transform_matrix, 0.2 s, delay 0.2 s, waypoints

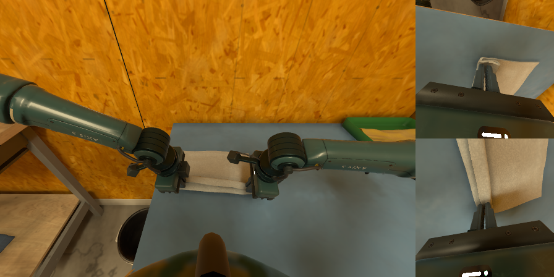R 389 -118 823, 25 12 -96, 97 -5 24, 5. L 402 88 821, 24 -15 -96, 97 -5 25, 6. Base. Camera 113 2 1246, 76 2 -65, 2 -100 0
right matrix: 0.017 0.969 0.247 0.389 0.992 -0.048 0.121 -0.118 0.129 0.243 -0.961 0.823; gripper: 0.005
left matrix: 0.086 0.966 0.243 0.402 0.987 -0.050 -0.150 0.088 -0.133 0.253 -0.958 0.821; gripper: 0.006
base: 0.000 0.000 0.000

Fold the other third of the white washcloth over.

right matrix: 0.020 0.969 0.247 0.389 0.991 -0.052 0.124 -0.118 0.133 0.243 -0.961 0.827; gripper: 0.008
left matrix: 0.085 0.967 0.239 0.403 0.988 -0.050 -0.148 0.089 -0.131 0.249 -0.960 0.819; gripper: 0.008
